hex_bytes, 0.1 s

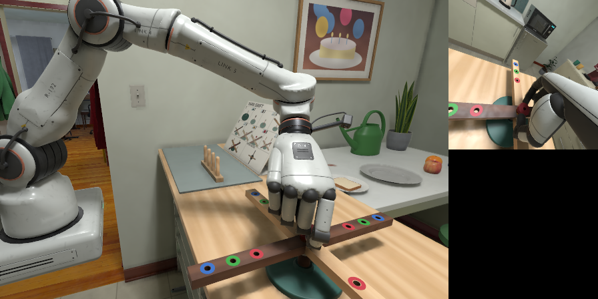R 158 282 380, 1 100 0, -11 0 -99, 15, tips 24 41 155, 25 89 157, 9 64 89, -14 61 79, -31 59 72. Base. Camera 367, 0 28 96, 100 -1 0

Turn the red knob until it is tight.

7FC7FA8007FF806A01FFF800800800800800800800800800800800800800800800800800800
